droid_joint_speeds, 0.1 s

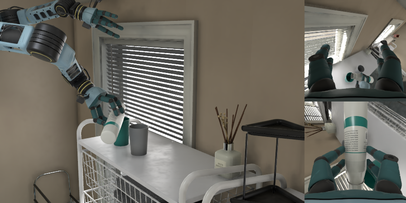R joints 83 80 -112 125 28 -93 -54, 410 -466 979, 29 -70 -66, -23 62 -75, 43, tips 19 -29 130, 19 31 131, -19 32 131, -19 -30 131. L joints 102 -20 -83 56 -116 37 -33, 524 -342 1299, 52 -77 -36, -71 -63 32, 112, tips 19 66 131, 19 -66 131, -19 -66 131, -19 66 131. Torso joints 784. Camera -354 -1459 1287, 68 71 -20, 72 -69 0

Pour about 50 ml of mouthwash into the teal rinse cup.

[0.00, 0.00, 0.00, 0.00, 0.00, 0.00, 0.00, 0.74, 0.000, 0.000, 0.000, 0.000, 0.000, 0.000, 0.000, 0.000, 0.000, 0.000, 0.000, 0.000, 0.00, 0.01, 0.00, 0.01, -0.01, 0.00, 0.01, 0.00, 0.000, 0.000, 0.000, 0.000, 0.000, 0.000, 0.000, 0.000, 0.000, 0.000, 0.000, 0.000, 0.000]
